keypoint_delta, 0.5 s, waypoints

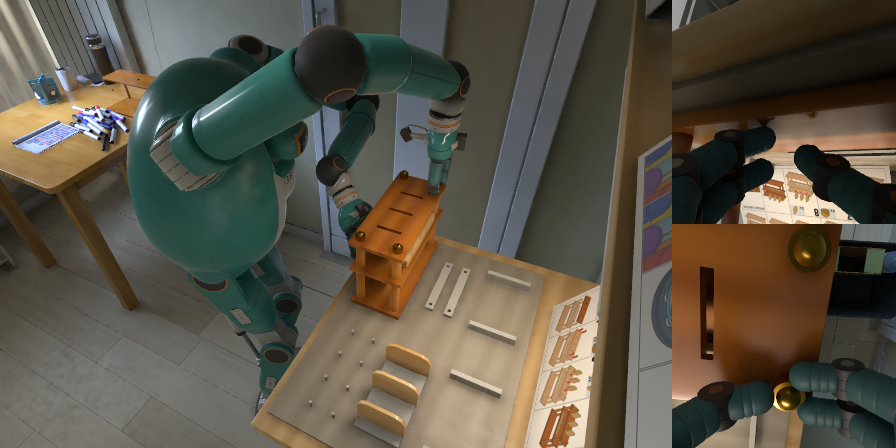R 187 563 751, 1 100 1, 33 -2 94, 10, tips 0 -14 129, 12 11 130, -12 15 131. L 66 710 680, 44 61 -66, 83 0 56, 12, tips 0 15 145, 12 -14 147, -12 -14 147. Base. Camera 753, -3 66 75, 100 5 0

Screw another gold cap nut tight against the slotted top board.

R502500499501500494498500505t500497500i500503500m500503500 L500503500503502503496502498t500500500i500495501m500500500 B500500500
